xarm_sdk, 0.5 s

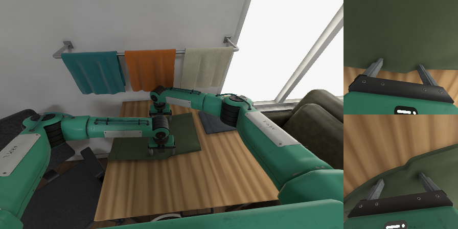R 693 2 818, 0 -1 -100, -5 -100 1, 100. L 474 5 820, 0 0 -100, -6 -100 0, 100. Base. Head -6 46. Camera 137 -8 1447, 69 -7 -72, -10 -99 0
right.set_servo_cartesian([692.5, 1.7, 818.3, 179.7, -0.2, -2.9])
right.set_gripper_position(773)
left.set_servo_cartesian([474.5, 5.1, 819.5, 179.8, 0.0, -3.6])
left.set_gripper_position(770)
base.move(0.0, 0.0, 0.0)
head.move(-5.7, 45.8)

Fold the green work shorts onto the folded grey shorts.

right.set_servo_cartesian([692.5, 1.7, 811.5, 179.7, -0.2, -2.9])
left.set_servo_cartesian([474.8, 4.9, 812.2, 179.8, 0.0, -3.7])
base.move(0.1, 0.0, 0.0)
